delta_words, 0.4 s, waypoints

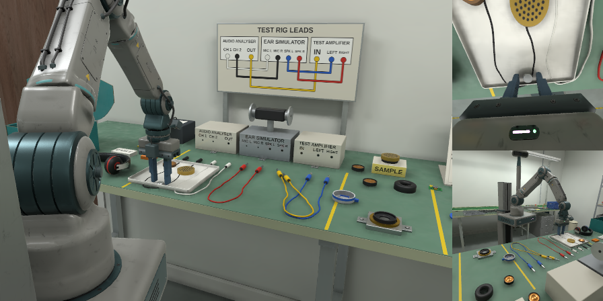R -187 407 1002, 0 100 0, 91 0 -42, 35. Camera 430, 0 30 95, 100 -1 0

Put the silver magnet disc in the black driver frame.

R right 0 close 18
